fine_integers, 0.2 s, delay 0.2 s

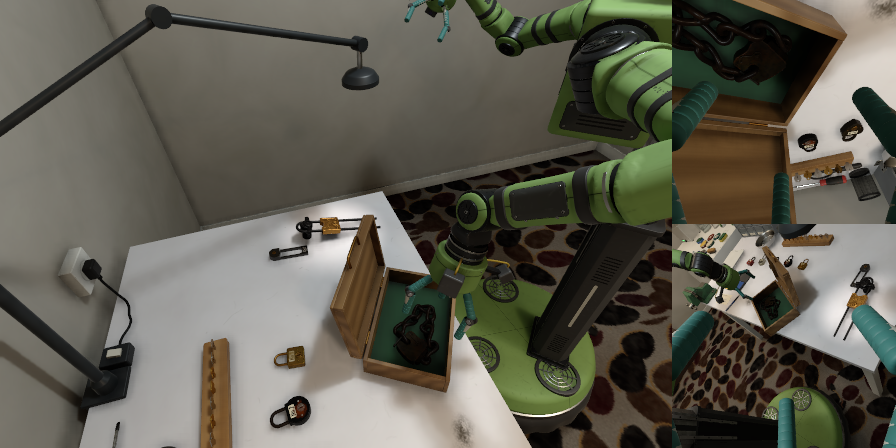R 463 -72 482, -4 92 -38, 100 5 2, 102. L 203 513 150, 13 28 -95, -89 45 1, 100. Camera 128 905 740, 42 -60 -68, -86 -51 -8
46289,-7163,48219,-14386,-15386,-9836,10194,20264,51264,15011,-14977,24423,2549,10024

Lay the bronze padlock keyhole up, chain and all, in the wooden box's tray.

done
